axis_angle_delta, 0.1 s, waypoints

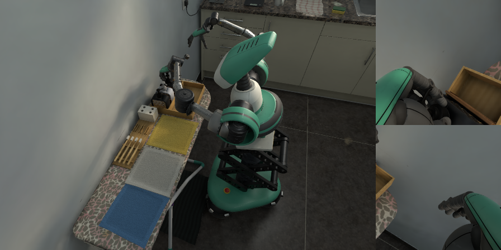R 462 -473 1005, 0 0 -100, 100 1 0, 96, tips 15 -12 123, 21 105 125, 3 106 126, -13 107 122, -28 105 102. L 590 -231 888, 2 2 -100, -89 46 -1, 20, tips 15 -29 124, 22 -59 125, 4 -69 124, -12 -63 122, -27 -62 109. Base. Camera 48 923 1903, 23 -61 -76, -95 -30 -5

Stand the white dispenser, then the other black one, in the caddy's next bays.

right position: 0.0 0.0 0.0; rotation: -0.55 -0.43 0.72 0.6; thumb: 0.0 0.1 0.0; index: 0.0 0.1 0.0; middle: 0.0 0.0 0.0; ring: 0.0 0.0 0.0; little: 0.0 -0.1 0.0
left position: -0.1 0.2 -0.2; rotation: 0.73 0.62 0.29 0.2; gripper: 0.6; thumb: -0.1 -2.1 -0.7; index: -0.1 0.8 -0.3; middle: 0.1 0.9 -0.3; ring: 0.1 0.4 -0.2; little: 0.0 -0.1 0.0
base: 0.0 0.0 0.0
